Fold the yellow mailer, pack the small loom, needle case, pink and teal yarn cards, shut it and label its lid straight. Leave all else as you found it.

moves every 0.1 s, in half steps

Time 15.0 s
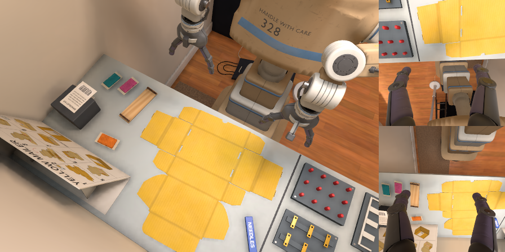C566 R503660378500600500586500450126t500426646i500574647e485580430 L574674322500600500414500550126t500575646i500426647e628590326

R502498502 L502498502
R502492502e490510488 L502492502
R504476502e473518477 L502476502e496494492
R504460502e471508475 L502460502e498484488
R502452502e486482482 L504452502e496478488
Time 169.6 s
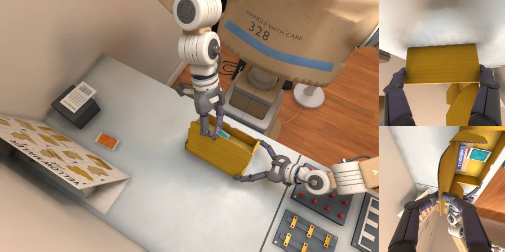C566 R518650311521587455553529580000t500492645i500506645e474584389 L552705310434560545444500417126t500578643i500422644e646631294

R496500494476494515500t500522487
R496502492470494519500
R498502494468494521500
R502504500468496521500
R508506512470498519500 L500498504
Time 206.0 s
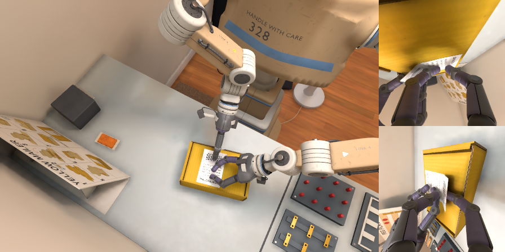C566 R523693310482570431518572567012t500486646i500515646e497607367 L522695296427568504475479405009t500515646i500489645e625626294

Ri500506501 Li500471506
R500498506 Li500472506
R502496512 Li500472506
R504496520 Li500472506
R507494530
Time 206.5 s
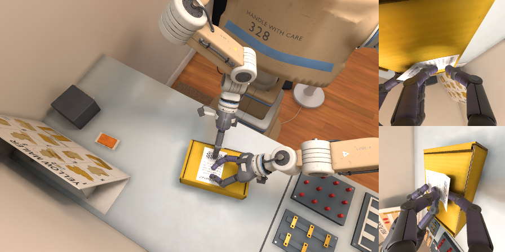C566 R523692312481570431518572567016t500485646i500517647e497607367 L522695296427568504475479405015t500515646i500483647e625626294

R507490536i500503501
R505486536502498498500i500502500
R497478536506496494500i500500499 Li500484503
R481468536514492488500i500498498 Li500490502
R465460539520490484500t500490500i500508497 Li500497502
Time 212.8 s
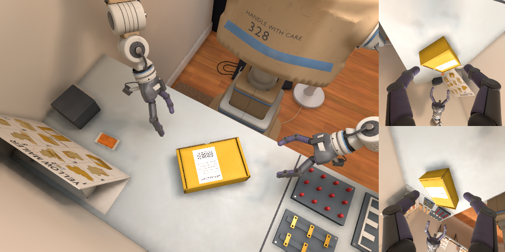C566 R484672331532582453522542588092t500445646i500554647e448603418 L570676302433575498476476406093t500555646i500445647e671613301

R500496504 L504498500
hold
hold
hold
hold
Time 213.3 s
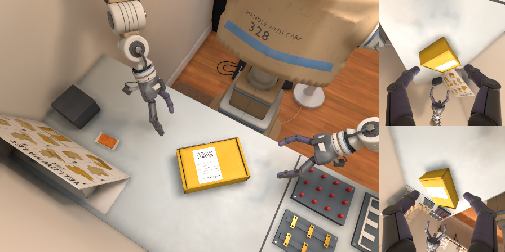C566 R484672332532582453522542588092t500445646i500554647e448603418 L570676302433575498476476406093t500555646i500445647e671613301

hold
hold
hold
hold
hold
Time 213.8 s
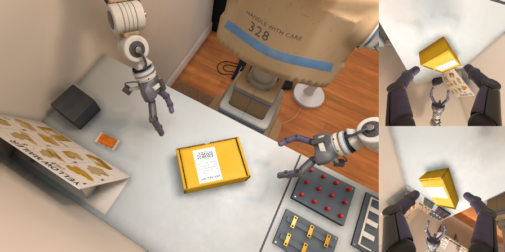C566 R484672332532582453522542588092t500445646i500554647e448603418 L570676302433575498476476406093t500555646i500445647e671613301

done
